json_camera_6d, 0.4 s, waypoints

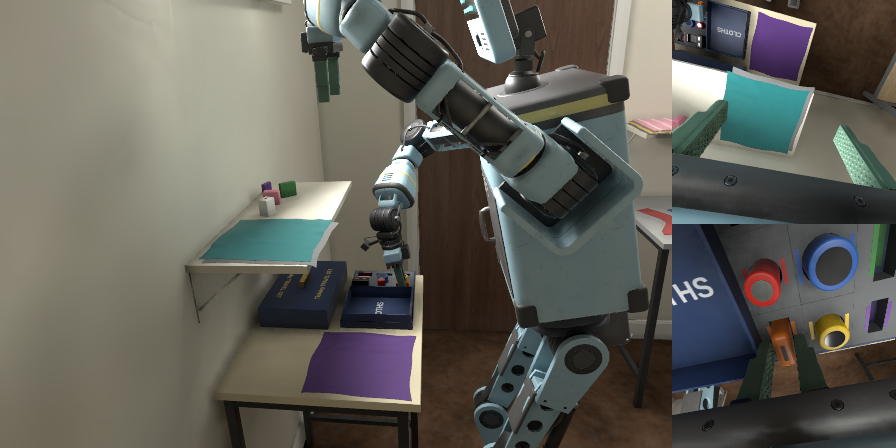R 201 176 1498, 28 91 30, 18 -35 92, 22. L -12 -259 963, 7 93 35, -17 36 -92, 110. Base. Camera 751, -8 -93 -35
{"right": {"position": [0.201, 0.176, 1.498], "rotation": [-0.944, 0.202, 0.262, 0.179, -0.354, 0.918], "gripper": 0.022}, "left": {"position": [-0.012, -0.259, 0.963], "rotation": [0.983, -0.010, -0.183, -0.167, 0.358, -0.919], "gripper": 0.110}, "base": [0.000, 0.000, 0.000]}

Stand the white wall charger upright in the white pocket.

{"right": {"position": [0.193, 0.109, 1.467], "rotation": [-0.964, 0.195, 0.182, 0.105, -0.350, 0.931], "gripper": 0.026}, "left": {"position": [-0.012, -0.259, 0.963], "rotation": [0.983, -0.010, -0.183, -0.167, 0.358, -0.919], "gripper": 0.110}, "base": [0.000, 0.000, 0.000]}
